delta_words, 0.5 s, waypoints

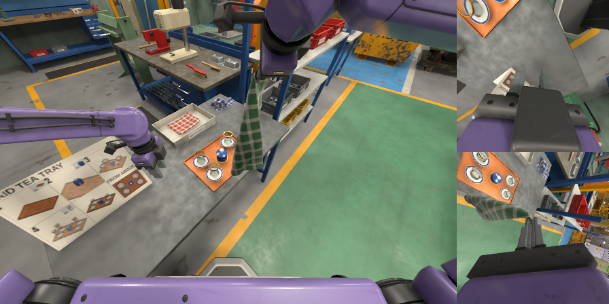R 81 146 362, 1 71 71, 0 -71 71, 2. L -240 447 293, 0 100 0, -1 0 -100, 31. Base. Head 0 50. Camera 1541, 0 77 64, 100 0 0

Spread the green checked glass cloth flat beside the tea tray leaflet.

R up 1 near 1 tipaway 0 open 3 L near 1 tipaway 0 B500500681 E501500
